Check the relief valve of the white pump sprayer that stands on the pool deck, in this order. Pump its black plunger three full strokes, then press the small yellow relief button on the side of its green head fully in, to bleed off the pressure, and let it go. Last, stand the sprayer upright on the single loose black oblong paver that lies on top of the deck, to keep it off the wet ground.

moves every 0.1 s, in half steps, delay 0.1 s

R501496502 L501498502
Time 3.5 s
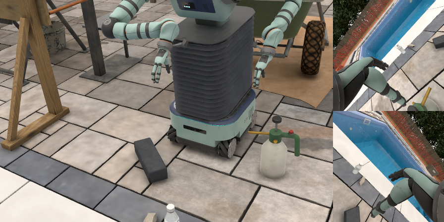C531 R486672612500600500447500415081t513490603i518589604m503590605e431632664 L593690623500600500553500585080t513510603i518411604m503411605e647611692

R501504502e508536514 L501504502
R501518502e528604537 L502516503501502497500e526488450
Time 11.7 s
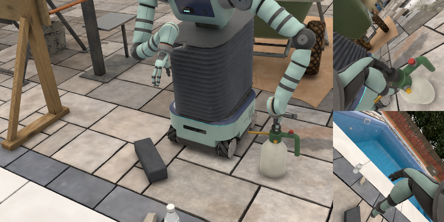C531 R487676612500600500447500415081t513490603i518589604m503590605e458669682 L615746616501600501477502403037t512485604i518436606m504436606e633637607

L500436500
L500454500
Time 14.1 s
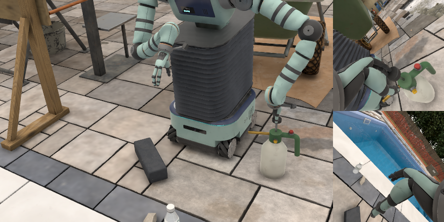C531 R487675612500600500447500415081t513490603i518589604m503590605e459670682 L612735616507600498477499403052t512491604i518425606m503427606e636630605

L450496510488498468500t500518499i499490499m500483498
L458514511487498466500t501514498i499493499m500490499
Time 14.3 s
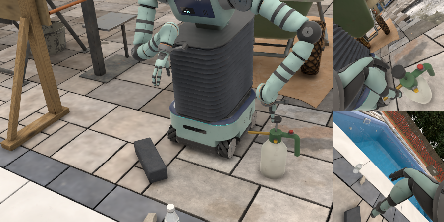C531 R487675612500600500447500415081t513490603i518589604m503590605e459670682 L607735617519598493477498403074t512502605i518417605m504413605e632634603

L470530515487498466500i500494499m500497500
L487548517487500466500
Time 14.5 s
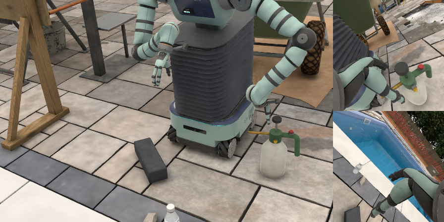C531 R487675612500600500447500415081t513490603i518589604m503590605e459670682 L604738618532594489478496403080t513509603i518414605m503410605e627641603

L501562518485500467500t500502500
L511572519486498469500
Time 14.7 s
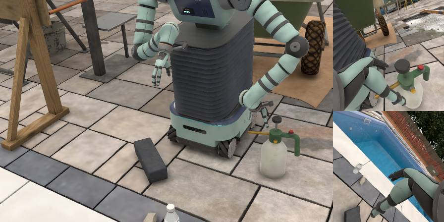C531 R487675612500600500447500415081t513490603i518589604m503590605e459670682 L604746620543589484477494403080t513510603i518411604m503410605e621649604

L517572520489498469500
L515556517491500477500
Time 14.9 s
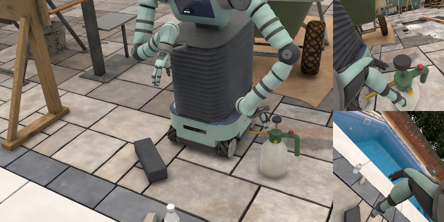C531 R487675612500600500447500415081t513490603i518589604m503590605e459670682 L606754621554582481477493403080t513511603i518411604m503410605e614657608

L510534513494500485500e456530512
L506514506496500493500e472512500
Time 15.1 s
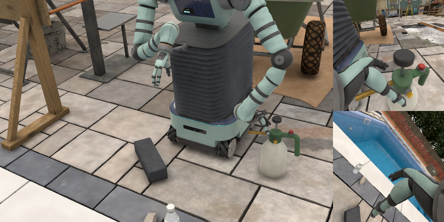C531 R487675612500600500447500415081t513490603i518589604m503590605e459670682 L608758623559578479476492403080t513511603i518411604m503410605e609661609

hold
hold
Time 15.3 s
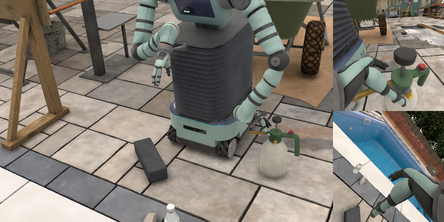C531 R486675612500600500447500415081t513490603i518589604m503590605e459670682 L608759623559577478476491403080t513511603i518411604m503410605e608661609

hold
L508510498
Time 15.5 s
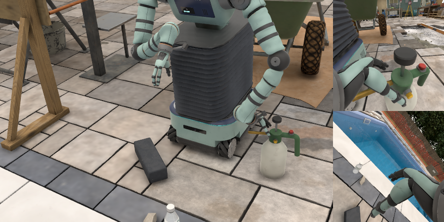C531 R486675612500600500447500415081t513490603i518589604m503590605e459670682 L608759623559578478476491403080t513511603i518411604m503410605e608661609

L518520494
L522524494
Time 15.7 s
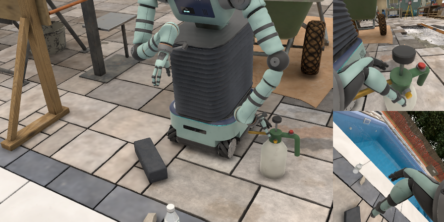C531 R487675612500600500447500415081t513490603i518589604m503590605e459670682 L610761622559578479476491403080t513511603i518411604m503410605e608662610

L523526496
L521520497
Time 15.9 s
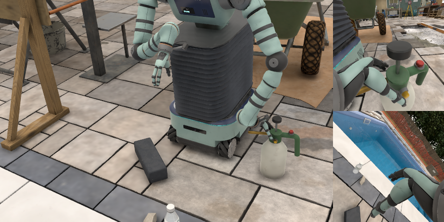C531 R487675612500600500447500415081t513490603i518589604m503590605e459670682 L612765621559578479477491403080t513511603i518411604m503410605e606664612

L513514499
L507506500
